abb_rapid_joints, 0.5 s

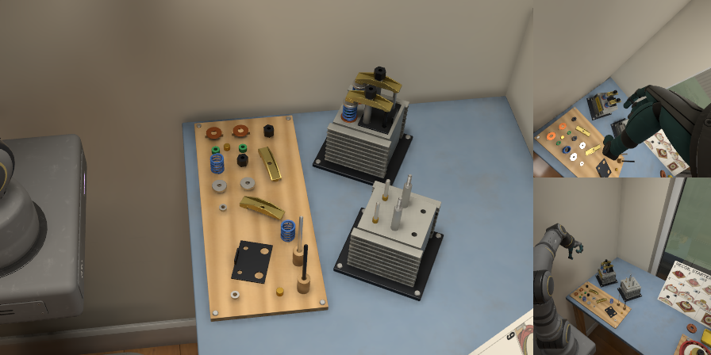R joints -38 -8 4 106 -27 54 48, 394 228 355, 0 0 -100, 100 7 0, 37, tips 13 4 98, 13 71 96, 5 37 62. Torso joints 580. Base. Camera 355 -720 1071, 8 64 -77, 99 -12 0
MoveAbsJ [-37.6,-7.9,4.1,106.1,-26.7,54.3,48.4], vmax, fine, tool0;
g_MoveTo 37.2;
Set_thumb [13.2,4.4,98.2];
Set_index [13.0,71.5,95.7];
Set_middle [5.0,37.0,62.3];
Set_torso [579.5];
Set_base [0.0,0.0,0.0];

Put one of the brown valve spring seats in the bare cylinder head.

MoveAbsJ [-37.2,-3.4,2.3,122.6,-25.7,27.5,39.0], vmax, fine, tool0;
g_MoveTo 24.0;
Set_thumb [13.1,15.8,90.2];
Set_index [13.3,62.6,91.3];
Set_middle [5.0,36.9,62.2];
Set_base [0.0,0.1,0.0];
